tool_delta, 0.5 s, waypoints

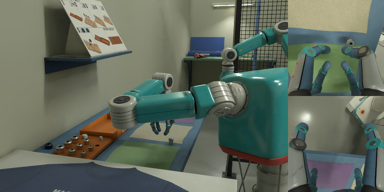R 440 346 1560, 0 100 0, -83 0 -56, 126, tips 0 -73 123, 72 0 123, 0 72 123, -72 0 123. L 74 422 1208, 1 100 1, 89 -1 46, 34, tips 0 24 123, 24 0 123, 0 -24 123, -24 0 123. Base. Camera 488, 0 22 98, 100 1 0

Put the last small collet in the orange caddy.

R500500500500500500500 L489534516500500500499t500500500i499500500m500500500r500500500
